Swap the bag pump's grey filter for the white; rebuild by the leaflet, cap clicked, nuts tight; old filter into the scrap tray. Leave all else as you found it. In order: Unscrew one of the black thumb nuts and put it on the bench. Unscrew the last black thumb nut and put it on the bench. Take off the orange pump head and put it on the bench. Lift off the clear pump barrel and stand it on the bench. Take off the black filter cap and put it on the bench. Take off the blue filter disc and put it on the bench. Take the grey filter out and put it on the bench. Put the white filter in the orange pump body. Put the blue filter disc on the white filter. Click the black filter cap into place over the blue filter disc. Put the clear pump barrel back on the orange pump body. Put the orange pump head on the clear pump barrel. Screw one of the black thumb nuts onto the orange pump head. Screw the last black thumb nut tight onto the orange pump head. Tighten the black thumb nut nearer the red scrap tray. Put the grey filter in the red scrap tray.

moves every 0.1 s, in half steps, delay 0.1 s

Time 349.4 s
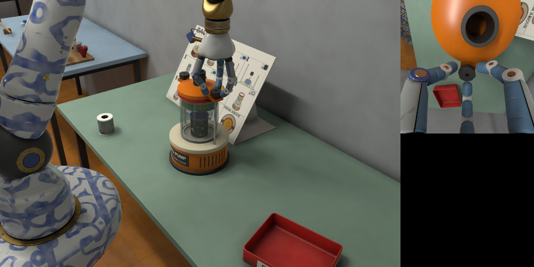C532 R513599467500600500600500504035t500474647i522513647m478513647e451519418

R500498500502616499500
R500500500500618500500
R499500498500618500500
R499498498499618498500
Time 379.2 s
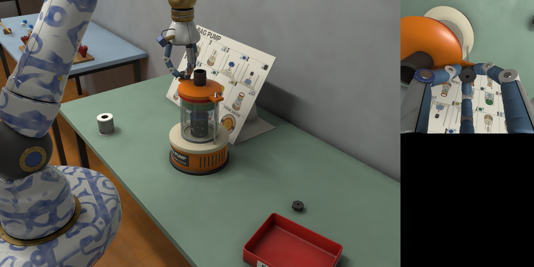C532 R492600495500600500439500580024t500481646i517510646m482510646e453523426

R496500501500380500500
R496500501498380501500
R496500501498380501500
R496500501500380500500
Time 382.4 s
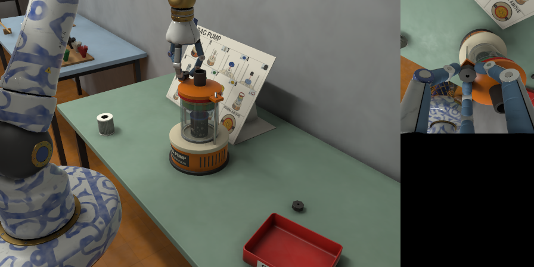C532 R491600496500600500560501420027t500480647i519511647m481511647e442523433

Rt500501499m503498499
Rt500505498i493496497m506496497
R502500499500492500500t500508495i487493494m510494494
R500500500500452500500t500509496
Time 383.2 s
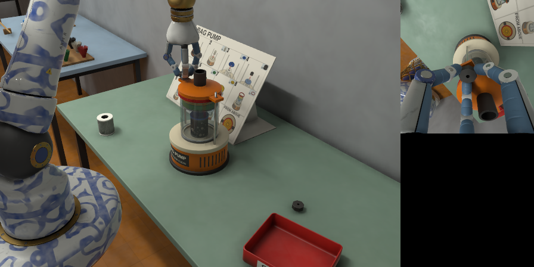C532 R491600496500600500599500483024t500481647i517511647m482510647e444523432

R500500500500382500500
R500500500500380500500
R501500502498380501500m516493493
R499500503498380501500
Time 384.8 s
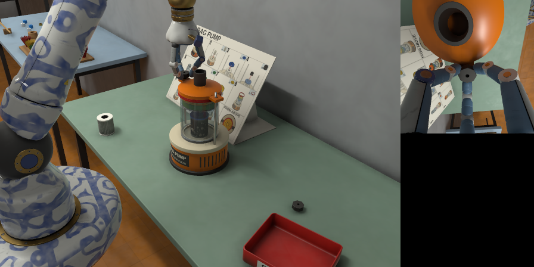C532 R492600496501600500401500483024t500481647i518509647m483510646e458525423

R498496501500388500500
R498496501500428500500
Ri484493493m512493494
hold
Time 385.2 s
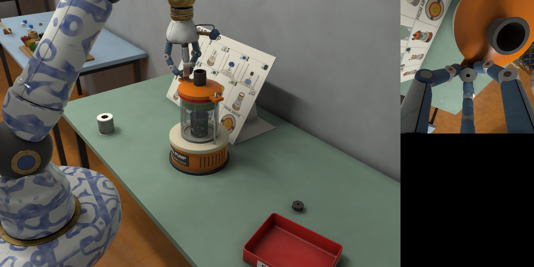C532 R491599496501600500424501435024t500481647i520508647m484511646e460525421

Rt500508497i488495495m507494497
R499496498m507494496
R500486500
R499470498t500509496
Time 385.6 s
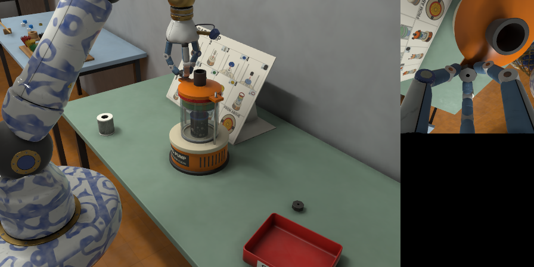C532 R492598496501600500424501435024t500481647i519509647m483510646e460525421

R498444494500504500500
R497426482500512500500
R492436452500530500500t500509496i488494494m509494495
R487464421499552503500t500510496i486493493m511493495
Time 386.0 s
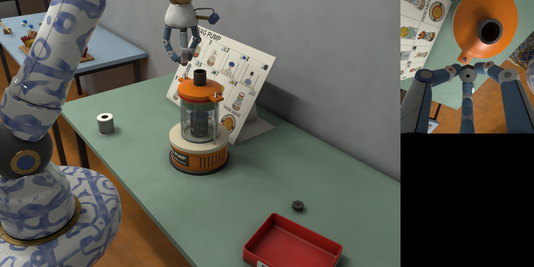C532 R491586491501600501418501443024t500481647i519510647m483510646e456521417

R481500400499572503500t500511495i485492492m512493494
R479532393499584503500t500512495i485491492m513492494
R477566404500590500500
R475590422500590500500
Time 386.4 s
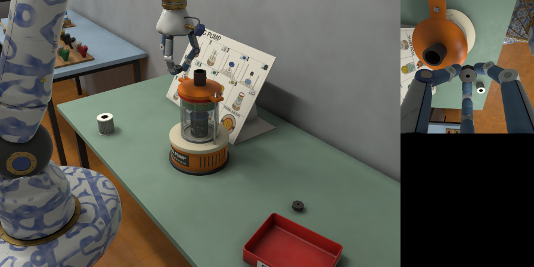C532 R486592470501600501400501498023t500482647i518510647m483510646e442512404

R475604441499586503500
R477610451499582503500
R477614455498580501500
R475612456500578500500
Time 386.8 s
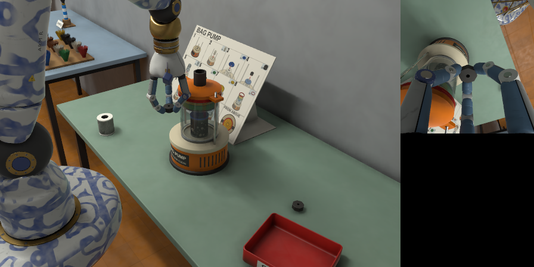C532 R482615459500600500417500556023t500482647i518510647m483510646e440512403

R475612456500578500500
R477612455500580500500
R477614457500580500500
R476610460500576500500
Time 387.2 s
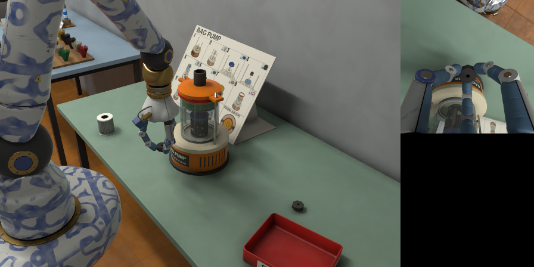C532 R477639450500600500461500592023t500482647i518510647m483510646e447515408

R482598468500556500500
R488582481499534498500
R496556491
R499532496500504500500t500509496i489493494m510495495
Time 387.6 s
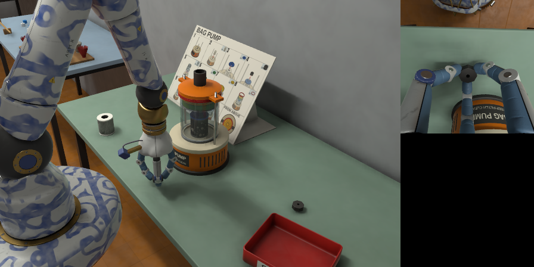C532 R475657446500600499489501599023t500482647i518510647m483510646e455521418

R499514498t500503499i496498499m504498499
Rt500499500i501500500m499500500
Ri501501500m499500500
Rt500498500i501501500m498501500
Rt500498500i502501500m498501500
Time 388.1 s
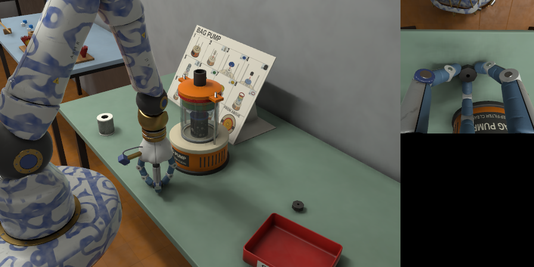C532 R475659446500600500489500599027t500480647i520511647m481511647e456522419

Rt500494500i504503500m495503500
Rt500494500m496502500
hold
Ri501500500
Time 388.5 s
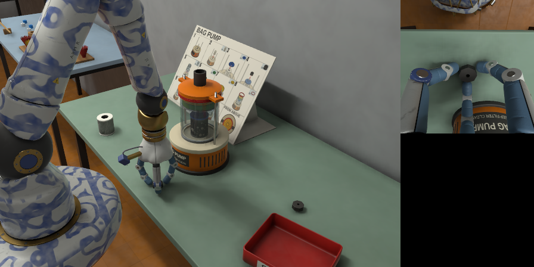C532 R475659446500600500489500599037t500474647i523513647m477513647e456522419

R500496500t500497500i502501500m497502500
R500482500t500492500i506504500m493504500
R500462500
R501432502
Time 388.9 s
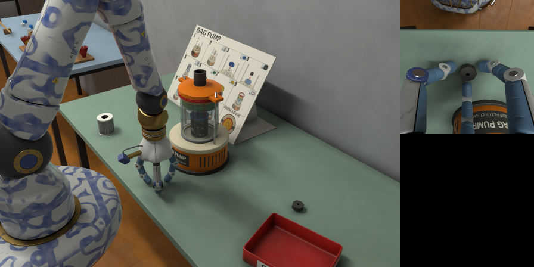C532 R475656446500600500489500599047t500468647i527515647m473515647e454520416

R503406503
R506388504500500500500
R507380508
R509378514
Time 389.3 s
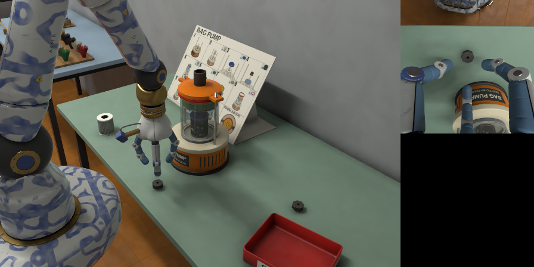C532 R475636446500600500489500599054t500465647i530518647m470517647e439512403

R513376518
R519378521
R523382528
R532388539
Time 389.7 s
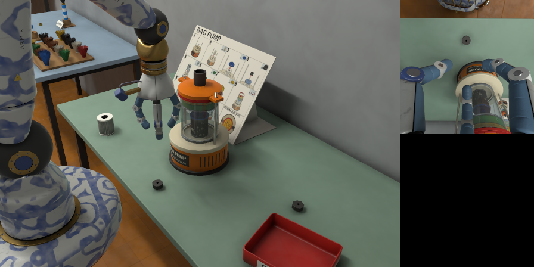C532 R478610450500600500489500599054t500465647i530518647m470517647e429509397

R541396553
R553414568
R564434578
R572450588
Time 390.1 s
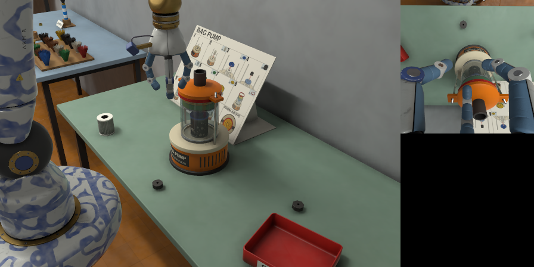C532 R487590462500600500489500599054t500465647i530518647m470517647e438511403

R569464587
R558476574e559534561
R542488555
R523506534
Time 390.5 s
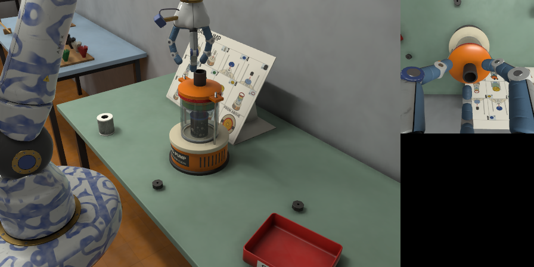C532 R499582478499600499489500599054t500465647i530518647m470517647e451518416

R512518515
hold
hold
R500500500
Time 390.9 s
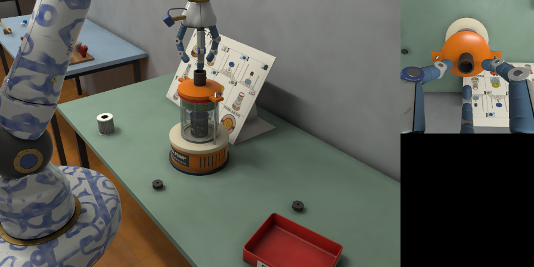C532 R502585481499600500489500599054t500465647i530518647m470517647e453519417

hold
R502504499
R504512499
R504522499
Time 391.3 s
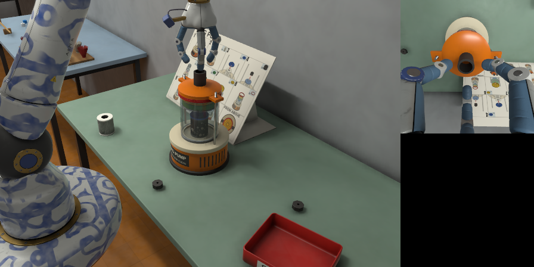C532 R502586481500600500489500599054t500465647i530518647m470517647e453520417

R504536499
R502544499t500506500i495497500m505498500
R502536499m505497500
R500522500t500506500i495497500m505497500
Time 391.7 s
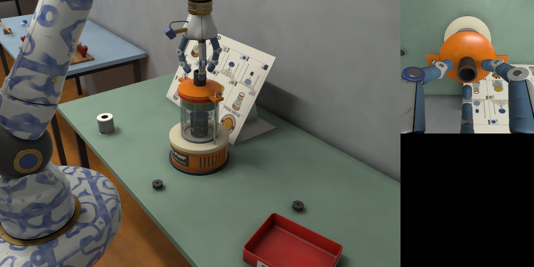C532 R503594481499600500489500599046t500469647i527516647m473516647e454520418

Rt500506499i494496499m505497499
Rt500506500i494496500m505497500
Rt500506500m505497500
Rt500505500i495497500m504498500
